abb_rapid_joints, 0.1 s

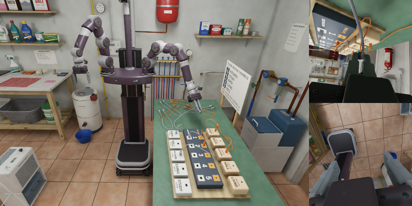R joints 31 2 8 132 0 39 -31, 286 -324 319, 0 0 -100, 0 -100 0, 94. L joints 56 33 45 79 128 33 23, 433 569 165, 70 28 -66, -36 93 0, 12. Torso joints 897. Base. Camera 1535 227 823, -88 1 -48, 0 100 1
T_ROB_R: MoveAbsJ [31.1,1.6,7.6,131.6,-0.1,39.1,-31.0], vmax, fine, tool0;
T_ROB_R: g_MoveTo 94.0;
T_ROB_L: MoveAbsJ [56.0,33.4,45.2,79.4,127.7,32.8,22.9], vmax, fine, tool0;
T_ROB_L: g_MoveTo 11.8;
Set_torso [897.1];
Set_base [0.0,0.0,0.0];

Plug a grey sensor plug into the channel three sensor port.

T_ROB_R: MoveAbsJ [31.2,1.0,8.6,131.1,0.0,39.2,-31.1], vmax, fine, tool0;
T_ROB_L: MoveAbsJ [59.8,24.4,45.6,91.4,126.1,36.0,19.8], vmax, fine, tool0;
T_ROB_L: g_MoveTo 0.0;
